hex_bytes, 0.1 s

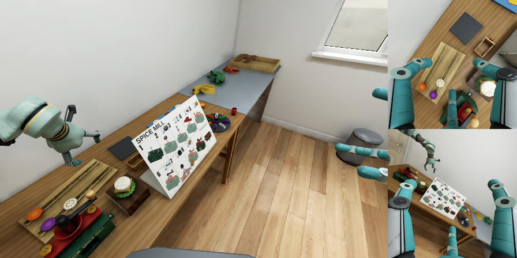R 313 208 226, -86 7 50, 50 -10 86, 142, tips 0 -82 147, 71 41 147, -71 41 147. L -399 418 410, -19 87 46, 84 -10 53, 88, tips 0 52 146, 45 -26 147, -45 -26 146. Base. Camera 670, 0 63 77, 100 0 0

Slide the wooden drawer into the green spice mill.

8077F480C8008008000008008008008008008008008008008037F28048008008005FB80080080080080080080080080085F817789
